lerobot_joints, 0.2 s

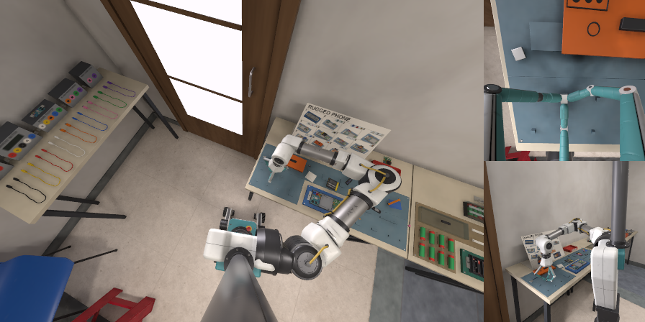R joints 106 46 -111 116 -90 75 22, 435 -132 -11, 0 0 -100, -69 -73 0, 11, tips 0 -12 167, 11 7 168, -10 6 167. Torso joints 270. Base. Camera 125 1 945, 35 6 -93, 15 -99 0
{"j1.pos": 106.3, "j2.pos": 46.2, "j3.pos": -110.9, "j4.pos": 115.9, "j5.pos": -89.5, "j6.pos": 75.1, "j7.pos": 21.8, "grip.pos": 6, "thumb_x.pos": 0.0, "thumb_y.pos": -11.7, "thumb_z.pos": 167.1, "index_x.pos": 10.7, "index_y.pos": 6.7, "index_z.pos": 167.8, "middle_x.pos": -10.0, "middle_y.pos": 5.5, "middle_z.pos": 166.9, "t1.pos": 270.1, "forward.pos": 0.0, "left.pos": 0.0, "turn_left.pos": 0.0}

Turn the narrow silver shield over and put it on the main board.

{"j1.pos": 106.8, "j2.pos": 46.3, "j3.pos": -110.6, "j4.pos": 115.9, "j5.pos": -88.9, "j6.pos": 75.6, "j7.pos": 21.6, "grip.pos": 4, "thumb_x.pos": 0.0, "thumb_y.pos": -9.9, "thumb_z.pos": 166.4, "index_x.pos": 9.1, "index_y.pos": 5.5, "index_z.pos": 166.6, "middle_x.pos": -8.3, "middle_y.pos": 4.9, "middle_z.pos": 166.3, "t1.pos": 270.1, "forward.pos": -0.1, "left.pos": -0.1, "turn_left.pos": 0.0}
